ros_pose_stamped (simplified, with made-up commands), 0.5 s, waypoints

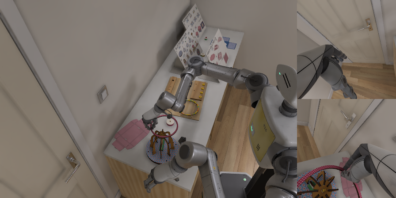R 657 -142 238, -2 0 -100, 97 25 -2, 0, tips 17 42 134, 18 58 135, 7 49 67, -11 46 60. L 569 250 414, 0 0 -100, -96 -29 0, 104, tips 9 10 133, 25 -112 135, 6 -113 135, -11 -113 131. Base. Camera 531 625 1310, 11 -68 -73, -99 -8 -7
right_pose: {position: {x: 0.6571, y: -0.1424, z: 0.2375}, orientation: {x: -0.611, y: -0.791, z: 0.006, w: 0.008}}
right_gripper: {position: 0.0000}
right_thumb: {thumb_x: 0.0171, thumb_y: 0.0416, thumb_z: 0.1338}
right_index: {index_x: 0.0183, index_y: 0.0585, index_z: 0.1354}
right_middle: {middle_x: 0.0068, middle_y: 0.0491, middle_z: 0.0675}
right_ring: {ring_x: -0.0108, ring_y: 0.0462, ring_z: 0.0601}
left_pose: {position: {x: 0.5692, y: 0.2499, z: 0.4140}, orientation: {x: 0.804, y: -0.594, z: 0.000, w: 0.001}}
left_gripper: {position: 0.1037}
left_thumb: {thumb_x: 0.0088, thumb_y: 0.0099, thumb_z: 0.1331}
left_index: {index_x: 0.0249, index_y: -0.1124, index_z: 0.1349}
left_middle: {middle_x: 0.0065, middle_y: -0.1126, middle_z: 0.1353}
left_ring: {ring_x: -0.0113, ring_y: -0.1132, ring_z: 0.1313}
base: {forward: 0.0000, left: 0.0000, turn_left: 0.000}

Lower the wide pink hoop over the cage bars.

right_pose: {position: {x: 0.6696, y: -0.1112, z: 0.1475}, orientation: {x: -0.609, y: -0.793, z: 0.003, w: 0.007}}
right_thumb: {thumb_x: 0.0207, thumb_y: 0.0695, thumb_z: 0.1208}
right_index: {index_x: 0.0228, index_y: 0.0321, index_z: 0.1221}
right_middle: {middle_x: 0.0068, middle_y: 0.0486, middle_z: 0.0676}
right_ring: {ring_x: -0.0107, ring_y: 0.0451, ring_z: 0.0612}
left_pose: {position: {x: 0.5692, y: 0.2499, z: 0.4140}, orientation: {x: 0.804, y: -0.594, z: 0.000, w: 0.002}}
base: {forward: -0.0003, left: 0.0000, turn_left: 0.000}
